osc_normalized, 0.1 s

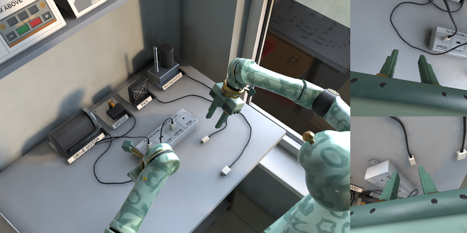R 579 -81 81, 2 46 -89, -100 2 -1, 40. L 539 244 140, 49 8 -87, 16 -99 0, 42. Base. Camera 25 479 1162, 48 -34 -81, -60 -80 -1

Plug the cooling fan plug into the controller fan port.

[-0.008, 0.020, -0.033, 0.001, 0.006, 0.026, 0.28, -0.011, 0.016, 0.007, -0.005, 0.024, -0.003, 0.24, 0.000, 0.000, 0.000]
